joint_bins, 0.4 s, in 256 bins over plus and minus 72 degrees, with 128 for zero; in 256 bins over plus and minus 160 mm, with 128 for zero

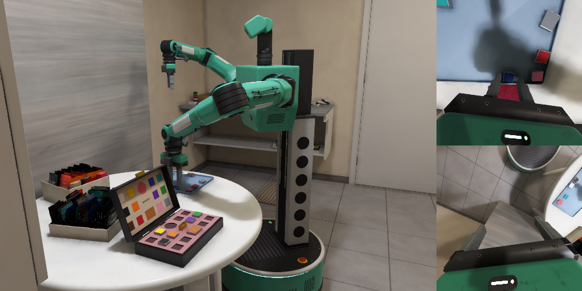R joints 139 63 -117 115 -64 97 -132, 467 -339 1107, 0 0 -100, 0 100 0, 110. L joints 94 45 -118 110 -97 65 -73, 528 223 759, 1 0 -100, -66 75 0, 36. Torso joints 556. Base. Camera 665 1563 1258, -23 -94 -25, -97 24 -1

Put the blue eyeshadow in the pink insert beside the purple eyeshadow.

128 128 128 128 128 128 128 255 125 127 127 126 126 126 128 84 128 128 128 128
